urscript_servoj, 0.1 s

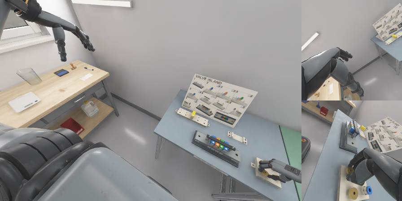R joints 44 71 -74 60 143 -52 -96, 517 -464 40, 0 0 -100, 45 89 0, 18, tips 16 28 123, 25 64 125, 6 61 124, -13 40 61. L joints -40 76 85 120 101 -98 11, 330 509 553, 0 0 -100, -100 0 0, 96, tips 17 13 122, 29 -106 123, 6 -107 125, -18 -107 121. Torso joints 816. Base. Camera 119 40 720, 58 35 -73, 51 -86 0
servoj([0.7702, 1.2379, -1.2984, 1.0398, 2.4996, -0.9110, -1.6669]) # right
rq_move(207) # right
set_thumb([0.016, 0.028, 0.123]) # right
set_index([0.025, 0.064, 0.125]) # right
set_middle([0.006, 0.061, 0.124]) # right
set_ring([-0.013, 0.040, 0.061]) # right
servoj([-0.6917, 1.3185, 1.4820, 2.0974, 1.7616, -1.7070, 0.1926]) # left
rq_move(0) # left
set_thumb([0.017, 0.013, 0.122]) # left
set_index([0.029, -0.106, 0.123]) # left
set_middle([0.006, -0.107, 0.125]) # left
set_ring([-0.018, -0.107, 0.121]) # left
set_torso([0.816])
set_base([0.000, 0.000, 0.0000])

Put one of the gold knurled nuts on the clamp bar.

servoj([0.7871, 1.3003, -1.2996, 1.1216, 2.4906, -0.9054, -1.6252]) # right
rq_move(247) # right
set_thumb([0.018, 0.041, 0.120]) # right
set_index([0.024, 0.056, 0.122]) # right
set_middle([0.006, 0.056, 0.122]) # right
set_ring([-0.013, 0.040, 0.059]) # right
servoj([-0.6916, 1.3171, 1.4826, 2.0974, 1.7618, -1.7075, 0.1914]) # left
set_base([0.000, 0.000, -0.0002])
